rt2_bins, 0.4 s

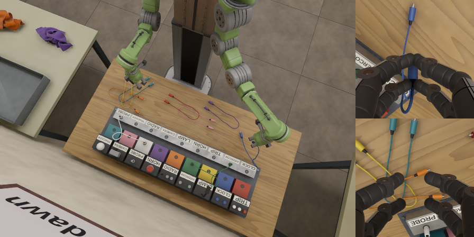R 351 -163 166, 0 0 -100, 34 94 0, 23, tips 18 -20 147, 18 20 147, -18 20 146, -18 -20 147. L 404 554 161, 2 2 -100, -66 75 0, 0, tips 18 3 147, 18 -6 147, -18 -11 147, -18 6 147. Base. Camera 704 236 1237, -23 -10 -97, -39 92 0

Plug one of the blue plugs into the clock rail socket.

0 128 128 128 128 128 128 208 128 128 128 128 128 128 128 128 128 128 128 128 165 133 133 151 103 173 255 128 128 128 128 128 128 128 128 128 128 128 128 128 128 128
